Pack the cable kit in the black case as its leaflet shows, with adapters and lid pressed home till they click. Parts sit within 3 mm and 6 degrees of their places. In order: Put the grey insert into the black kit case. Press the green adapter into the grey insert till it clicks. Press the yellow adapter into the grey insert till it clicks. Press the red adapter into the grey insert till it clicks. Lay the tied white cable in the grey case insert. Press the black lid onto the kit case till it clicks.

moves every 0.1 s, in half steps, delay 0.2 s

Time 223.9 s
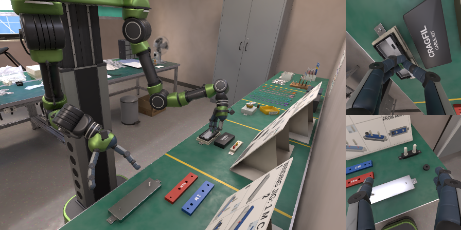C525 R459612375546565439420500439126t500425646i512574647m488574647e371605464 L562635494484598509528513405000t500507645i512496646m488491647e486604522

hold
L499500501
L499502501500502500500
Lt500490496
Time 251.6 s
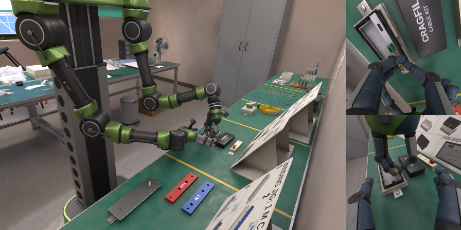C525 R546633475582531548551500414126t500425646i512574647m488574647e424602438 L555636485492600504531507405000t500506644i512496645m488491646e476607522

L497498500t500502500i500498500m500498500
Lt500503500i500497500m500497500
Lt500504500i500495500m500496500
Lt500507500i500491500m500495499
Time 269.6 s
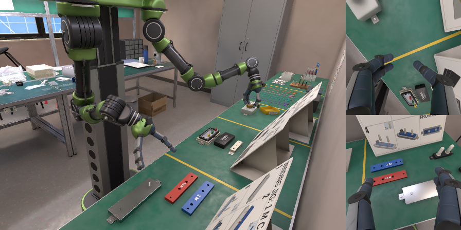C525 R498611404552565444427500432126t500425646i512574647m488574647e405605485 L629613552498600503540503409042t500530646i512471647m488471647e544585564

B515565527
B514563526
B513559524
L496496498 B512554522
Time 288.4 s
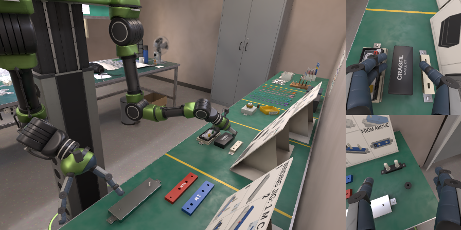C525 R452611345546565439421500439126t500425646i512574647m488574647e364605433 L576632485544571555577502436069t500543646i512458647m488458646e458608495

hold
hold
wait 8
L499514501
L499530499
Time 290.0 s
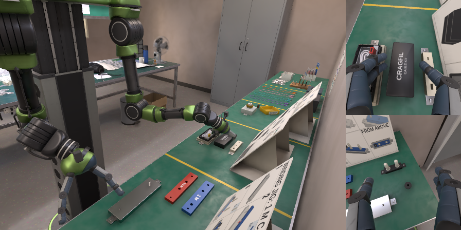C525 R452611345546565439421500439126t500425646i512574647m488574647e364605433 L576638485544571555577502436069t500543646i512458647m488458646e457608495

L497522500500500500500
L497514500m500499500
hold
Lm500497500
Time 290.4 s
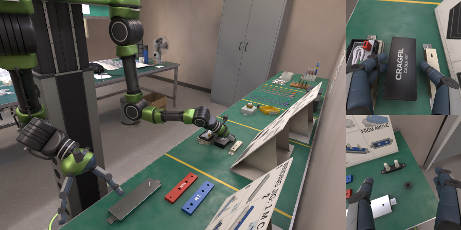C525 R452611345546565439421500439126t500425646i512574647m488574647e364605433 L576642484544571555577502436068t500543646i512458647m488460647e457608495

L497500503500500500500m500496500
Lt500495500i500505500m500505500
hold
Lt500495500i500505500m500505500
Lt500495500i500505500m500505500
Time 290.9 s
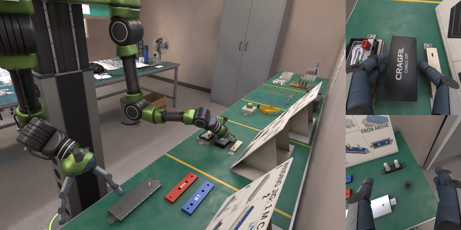C525 R452611345546565439421500439126t500425646i512574647m488574647e364605433 L576643485544571555577502436062t500540646i512461647m488463647e457608495

Lt500495500i500505500m500505500
Lt500500499i500505500m500499500
Lt500496499i500503499m500503499
Lt500488498i500508499m500509499
Lt500479496i500513498m500515498
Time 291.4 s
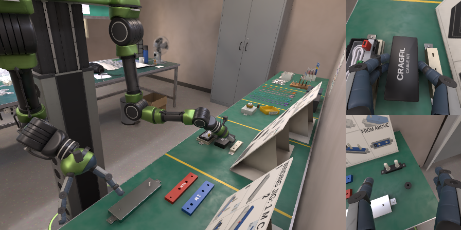C525 R452611345546565439421500439126t500425646i512574647m488574647e364605433 L576643485544571555577502436058t500539646i512464647m488464647e457608495

Lt500479495i500515497m500516497
Lt500479495i500516497m500517497
Li500517497
hold
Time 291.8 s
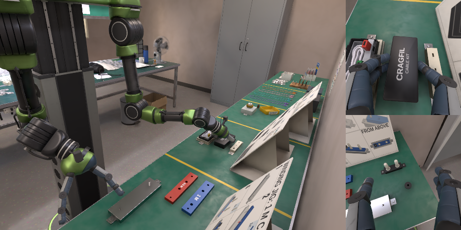C525 R452611345546565439421500439126t500425646i512574647m488574647e364605433 L576643485544571555577502436054t500536645i512464647m488465647e457608495

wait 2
L499496501
L499476501
L499452499
L496418493
L490400485500504500500
L478412465500516500500
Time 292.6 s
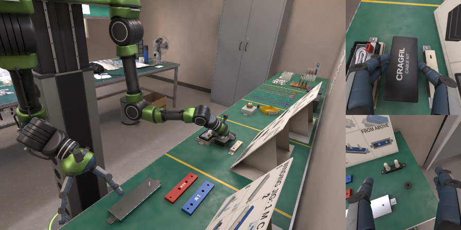C525 R452611345546565439421500439126t500425646i512574647m488574647e364605433 L576637484544571555577502436054t500536645i512464647m488465647e457608495

L465440446500530500500
L454470430500542500500
L447486418500546500500
L444492413500548500500
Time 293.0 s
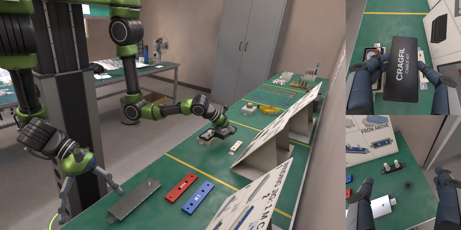C525 R452611345546565439421500439126t500425646i512574647m488574647e364605433 L571625477551571549568502426054t500536645i512464647m488465647e455609496

L444494410500550500500
L444496410500550500500
L444496410500550500500
L444496410500550500500
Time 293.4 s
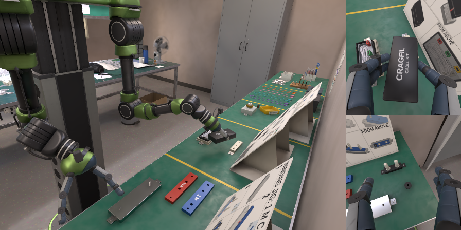C525 R452611345546565439421500439126t500425646i512574647m488574647e364605433 L563624462562571534545503411054t500536645i512464647m488465647e448609499

L444496410500550500500
L444496413499550501500
L446496411497548500500
L446496411497550500500
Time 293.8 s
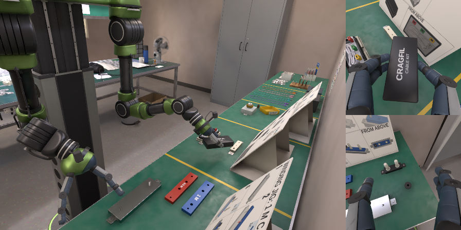C525 R452611345546565439421500439126t500425646i512574647m488574647e364605433 L554624447569570515519503402054t500536645i512464647m488465647e444609502

L446496411497550500500
L444494410499550501500
L446494409500550500500
L447494410500550500500
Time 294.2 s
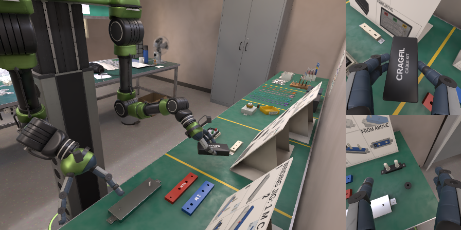C525 R452611345546565439421500439126t500425646i512574647m488574647e364605433 L546624432571571495491502400054t500536645i512464647m488465647e443609503

L447496410500550500500
L449496411499550501500
L447496410499550501500
L447496410499550501500
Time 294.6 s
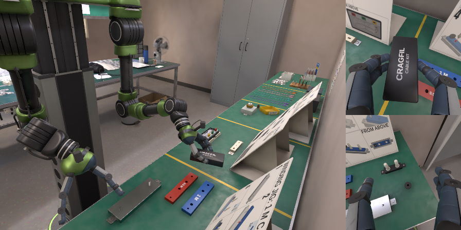C525 R452611345546565439421500439126t500425646i512574647m488574647e364605433 L537623416567571477464503407054t500536645i512464647m488465647e445609501

L447494410500550500500
L449494411500550500500
L447494410499550501500
L449496411499550501500
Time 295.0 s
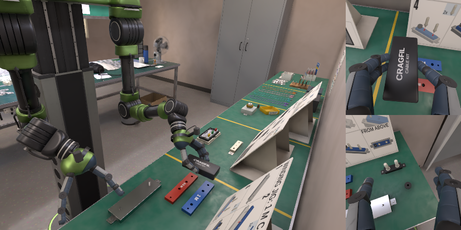C525 R452611345546565439421500439126t500425646i512574647m488574647e364605433 L529622401558571459440503420054t500536645i512464647m488465647e450609497

L447496410499550501500
L449496411500550500500
L447494410500550500500
L450494410500548500500
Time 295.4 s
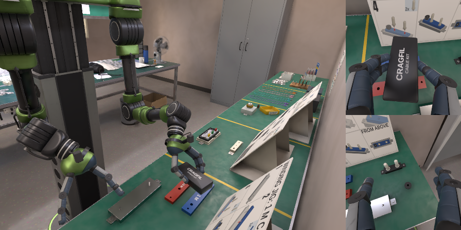C525 R452611345546565439421500439126t500425646i512574647m488574647e364605433 L520622386544571445420502440054t500536645i512464647m488465647e456608490

L449494408499550501500
L450494410499550501500
L449494408499550501500
L450494410500550500500t500481496m500518496
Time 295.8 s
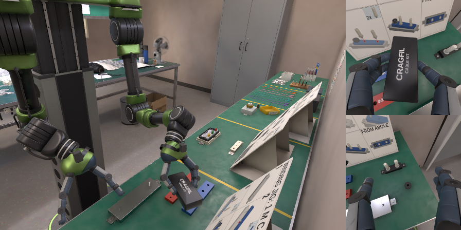C525 R452611345546565439421500439126t500425646i512574647m488574647e364605433 L512622371527571435407502464054t500536645i512464647m488465647e463606479

L449494408500550500500
L450494410500548500500
L451494411500548500500
L458494422500542500500
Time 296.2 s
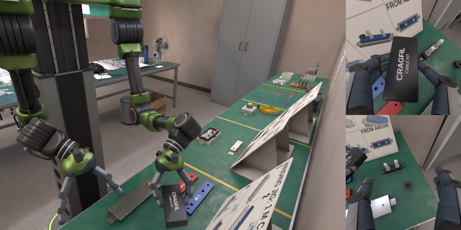C525 R452611345546565439421500439126t500425646i512574647m488574647e364605433 L503621355509571430400503490054t500536645i512464647m488465647e469601466

L464494436500534500500
L476496461499522501500
hold
hold
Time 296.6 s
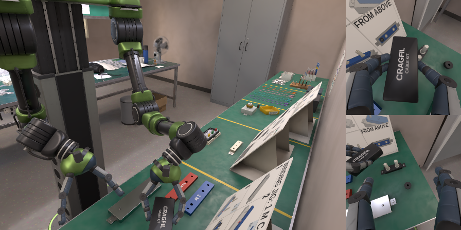C525 R452611345546565439421500439126t500425646i512574647m488574647e364605433 L497621344494571430401502511054t500536645i512464647m488465646e474594455

hold
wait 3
L501498501
hold
hold
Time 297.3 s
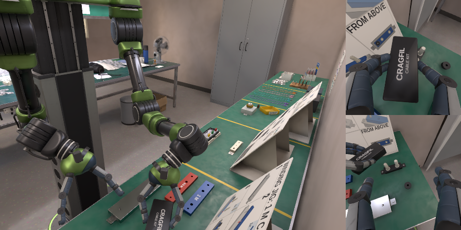C525 R452611345546565439421500439126t500425646i512574647m488574647e364605433 L496620343492570429401502513054t500536645i512464647m488465647e474593454

L500500503
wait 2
B500501500
B499504499
B497509497
B495515495
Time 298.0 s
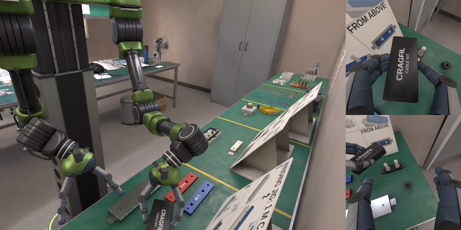C525 R452611345546565439421500439126t500425646i512574647m488574647e364605434 L496621343492571430401502513054t500536645i512464647m488465646e475593454

L500496506500500500500 B494520493
B493525492
B492530490
B490534489
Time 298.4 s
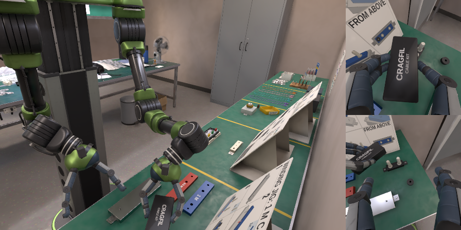C525 R453611352545565439419500441126t500425646i512574647m488574647e366605442 L497621350491571430401502515054t500536645i512464647m488465647e477593461

B489539487
B488543486
B487547485
B486551484
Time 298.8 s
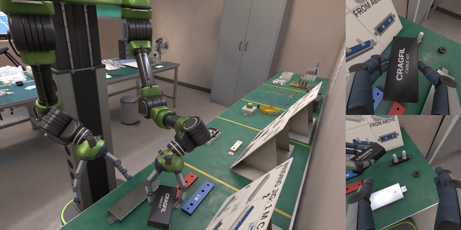C525 R455611366543565437417500444126t500425646i512574647m488574647e372605459 L499621361488571430402502518054t500536645i512464647m488465646e484593473

B485555482
B484558481
B483561480
B482564479
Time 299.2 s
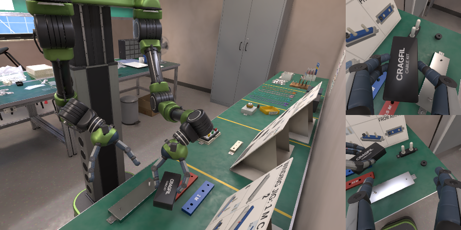C525 R459611385540565435414500448126t500425646i512574647m488574647e381605482 L503621378485571431403502523054t500536645i512464647m488465646e493593491

B482566478
B481568478
B481570477
B481572477
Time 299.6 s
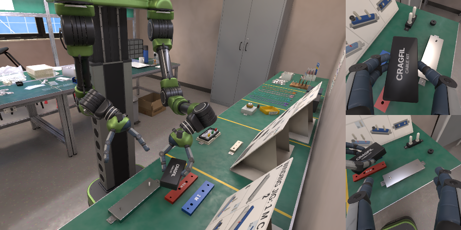C525 R465611408535565432411500454126t500425646i512574647m488574647e393605510 L508621398480571432405502530054t500536645i512464647m488465647e505593511

B480573476
B480573476
B480574476
B480574476
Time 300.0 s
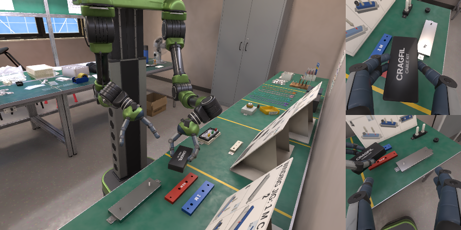C525 R473611433530565430408500460126t500425646i512574647m488574647e409605540 L516621420476571434407502536054t500536645i512464647m488465646e521593533

B480574476
B480573477
B480572477
B481570477
